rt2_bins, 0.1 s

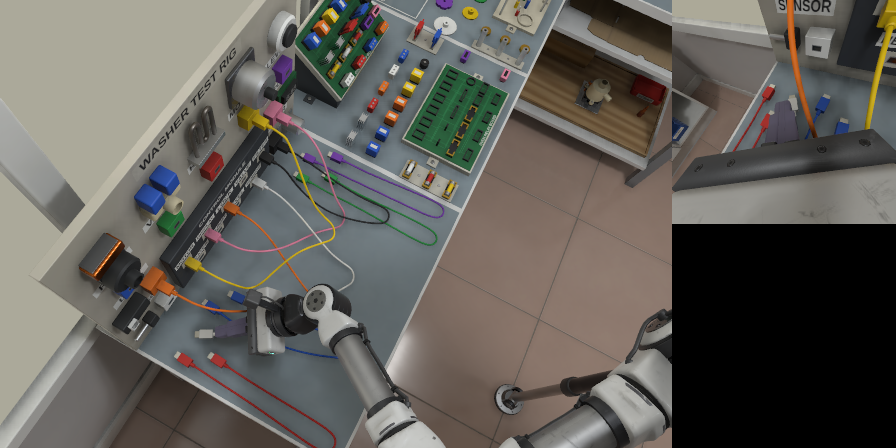R 773 395 72, 54 62 -58, 75 -66 0, 0. Camera 544 465 1095, 21 -34 -92, -72 -69 9

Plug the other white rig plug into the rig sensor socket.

0 133 132 120 128 128 128 255
